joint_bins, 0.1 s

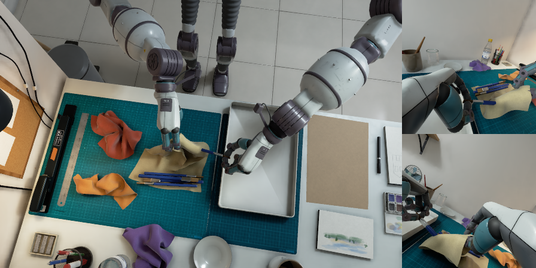R joints 28 22 -37 112 -14 -54 49, 688 -30 119, 47 13 -88, 88 4 47, 0, tips 22 51 151, 30 69 153, 6 67 153. L joints 54 50 -64 95 62 -26 49, 704 137 72, -3 -64 -77, -100 6 0, 0, tips 24 -47 133, 29 -66 136, 9 -56 79. Torso joints 529. Base. Camera 924 78 1038, -29 -3 -96, -14 99 1

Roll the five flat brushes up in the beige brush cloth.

128 128 128 128 128 128 128 1 128 128 128 128 128 128 128 128 128 128 129 128 128 130 128 127 0 128 128 128 128 128 128 128 128 128 128 128 128 128
